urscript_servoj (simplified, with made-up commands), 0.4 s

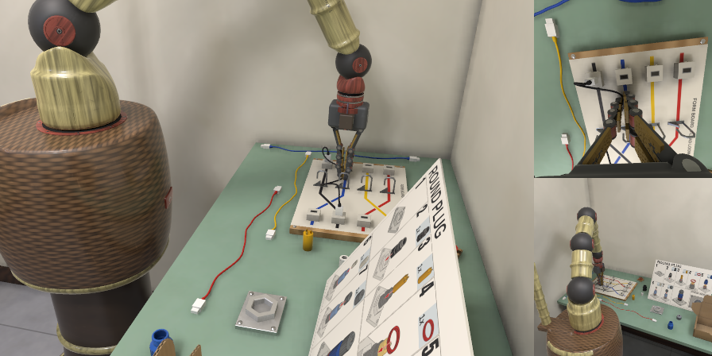R joints -15 42 17 91 0 30 119, 619 159 34, -1 0 -100, 97 -25 -1, 2. Torso joints 257. Camera 468 -887 531, -4 89 -45, 100 4 0
servoj([-0.2621, 0.7380, 0.2906, 1.5900, 0.0045, 0.5222, 2.0786])
rq_move(250)
set_torso([0.257])

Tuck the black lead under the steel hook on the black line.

servoj([-0.2551, 0.7462, 0.2876, 1.5782, 0.0058, 0.5288, 2.0865])
rq_move(255)
